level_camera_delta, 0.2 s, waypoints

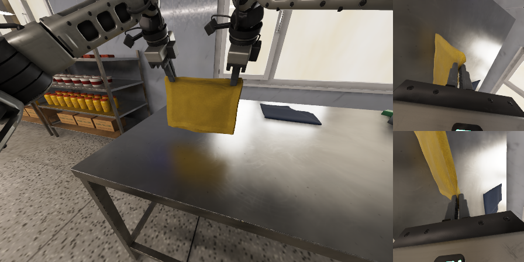R 120 69 440, 9 85 52, 30 -52 80, 5. L -87 68 506, 16 85 50, 26 -52 81, 6. Base. Head 10 30. Camera 325, 0 50 87, 100 0 0

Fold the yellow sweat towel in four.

R520499502502500498495 L520500501503499500501 B500500500
